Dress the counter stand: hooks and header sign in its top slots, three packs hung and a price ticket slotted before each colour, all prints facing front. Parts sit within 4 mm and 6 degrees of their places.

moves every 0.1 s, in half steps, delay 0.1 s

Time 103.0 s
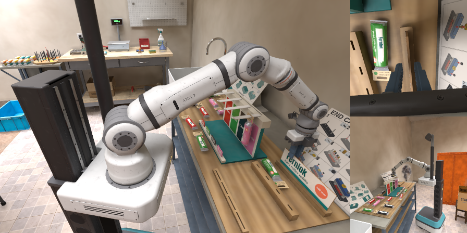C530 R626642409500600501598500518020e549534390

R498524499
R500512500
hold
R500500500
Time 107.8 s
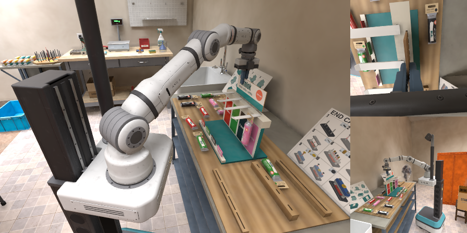C530 R589591496500600498598500518003e523530432

R500512500
hold
hold
R500500500
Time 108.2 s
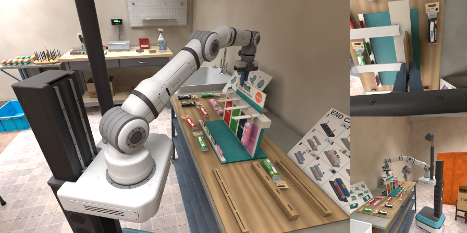C530 R589593496501600498598500518003e523530432

hold
hold
R499502497502500501500
R500508496504500500500
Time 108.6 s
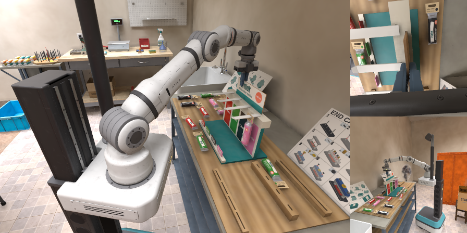C530 R589593496500600498598500518003e523530432

R502518496
R501524498
R500524500
R500520500
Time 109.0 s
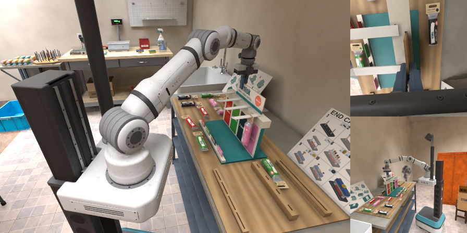C530 R589598496500600500598500518003e523529431

R500512500
hold
hold
R500500500500500500514
hold
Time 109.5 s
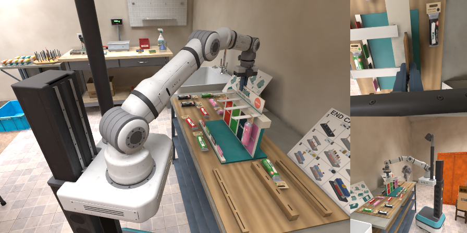C530 R589600496500600500598500518003e523529431

hold
hold
hold
hold
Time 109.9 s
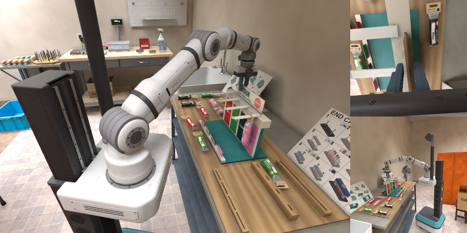C530 R589600496500600500598500518017e523530431

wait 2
R498476499
R498452499500498500534
R488440496502488501500
R475446491501476503500
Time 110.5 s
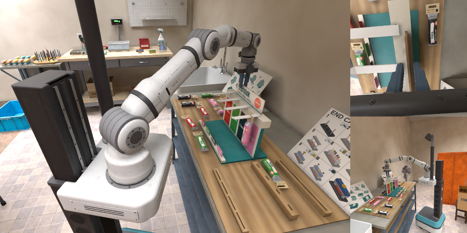C530 R589594496500600500598500520019e523528431

R468464487498468504500
R465486486498464504500
R462502486498462504500
R462502486500462504500
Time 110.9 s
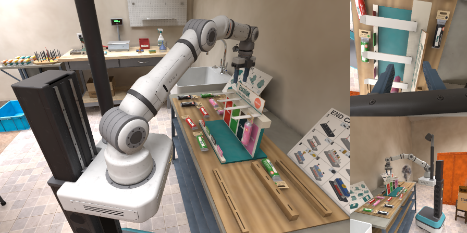C530 R582588493498600499591502542051e519521428

R462502486500462504500
R465502486498462504500
R465502486498462504500
R463500485501462503500
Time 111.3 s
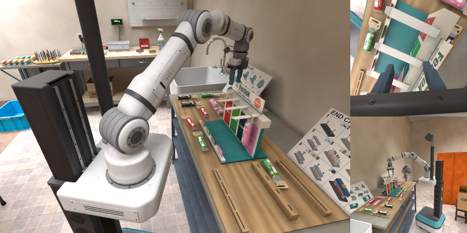C530 R575588491496600498575505566051e514514426

R463500485501460503500
R463502485498460504500
R464502487498462504500
R465502486498462504500
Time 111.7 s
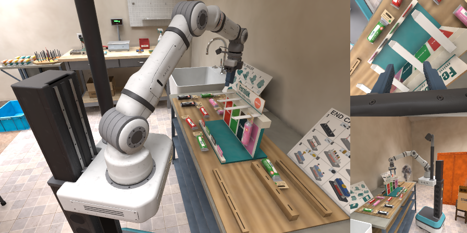C530 R567589487495600496553506585051e510508423

R464500483500462504500
R463502485500462504500
R464502487498462504500
R465502486498462504500
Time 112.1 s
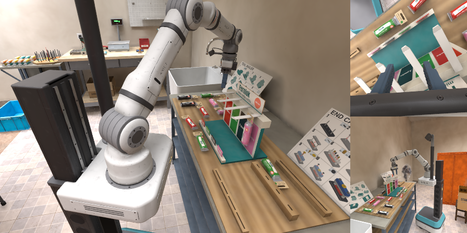C530 R559589484493600494527508596051e505503421

R463502485498462504500
R463502485500462504500
R465500486500462504500
R465500486499462502500
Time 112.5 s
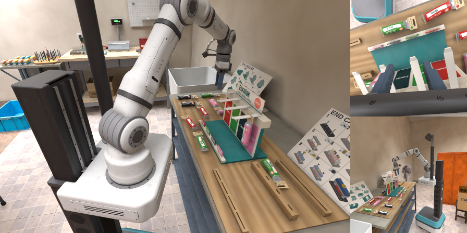C530 R551590481493599491499509600051e501500419

R465502486499462502500
R465504486500462504500
R466504486500462504500
R467506485498462504500
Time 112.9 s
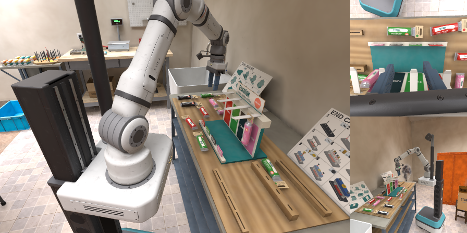C530 R544590478493599489471508595051e496496416

R467508485498462504500
R471512487498462504500
R473516488500462504500
R474520488500462504500
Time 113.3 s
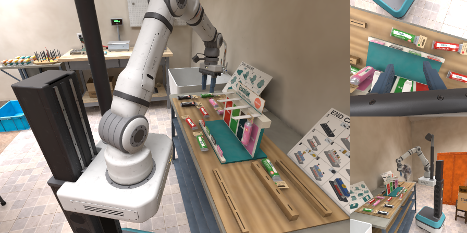C530 R538592476495599487445508583051e493494415

R477524488498462504500
R482528488499462502500
R483536489501462503500
R487540491500462504500
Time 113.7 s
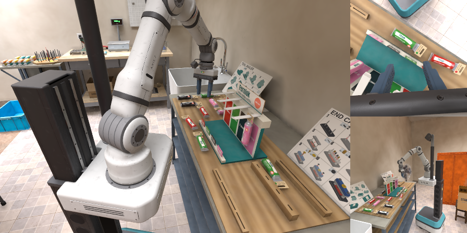C530 R533598473496599485424507565051e491493415

R491550491498462504500
R498560492498462504500
R502566492499462502500
R504570493501462503500
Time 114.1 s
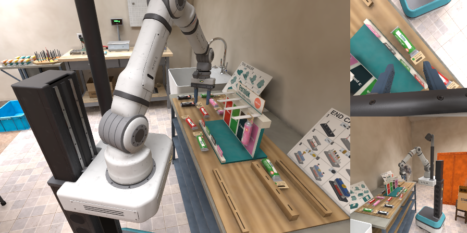C530 R531609471498599483409505541051e492495418

R506572494500462504500
R506572494498462504500
R506572494499462502500
R504572493501462503500
